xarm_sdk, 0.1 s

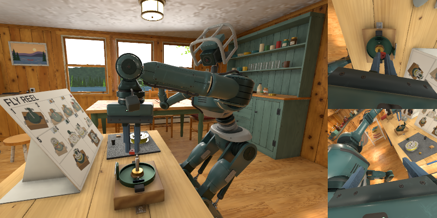R 290 -157 287, -4 90 -43, 97 -7 -23, 110. L 537 462 127, 0 -1 -100, 98 -21 0, 13. Base. Camera 547 861 305, -23 -96 -18, -97 23 1
right.set_servo_cartesian([290.4, -156.7, 287.1, -151.6, -61.0, 60.6])
right.set_gripper_position(850)
left.set_servo_cartesian([537.2, 461.6, 127.3, 179.8, 0.3, 77.6])
left.set_gripper_position(102)
base.move(0.0, 0.0, 0.0)

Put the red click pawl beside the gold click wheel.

right.set_servo_cartesian([290.5, -156.8, 287.0, -151.6, -61.0, 60.6])
left.set_servo_cartesian([530.0, 497.6, 98.3, 179.8, 0.3, 88.1])
left.set_gripper_position(0)
base.move(-0.1, 0.0, 0.0)
